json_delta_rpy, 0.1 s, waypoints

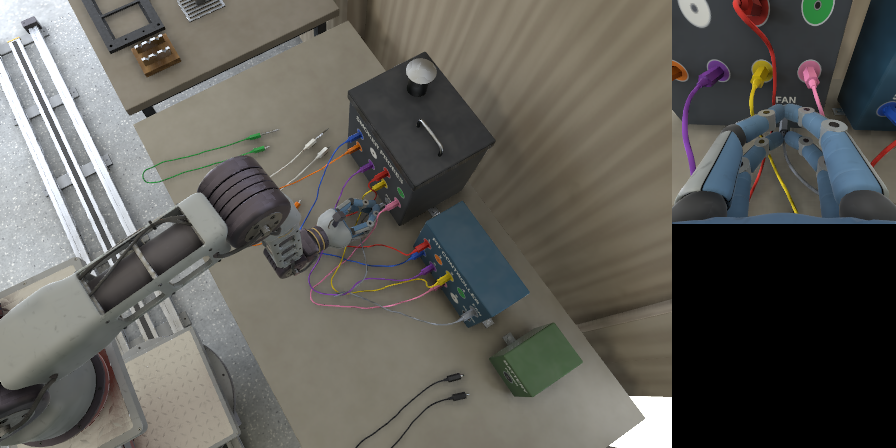R 812 104 60, 96 10 -28, 11 -99 1, 0, tips 19 -4 147, 18 6 147, -18 8 148, -18 -9 147. Base. Camera 538 -224 1175, 15 29 -95, 88 -47 0

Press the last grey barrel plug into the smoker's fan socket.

{"arm": {"position": {"x": 6.1, "y": -0.2, "z": -0.1}, "thumb": {"thumb_x": 0.0, "thumb_y": 10.5, "thumb_z": -5.2}, "index": {"index_x": 0.0, "index_y": -16.0, "index_z": -8.2}, "middle": {"middle_x": 0.0, "middle_y": -17.1, "middle_z": -7.8}, "ring": {"ring_x": 0.0, "ring_y": 15.9, "ring_z": -6.8}}, "base": {"forward": -0.1, "left": 0.2, "turn_left": 0.0}}
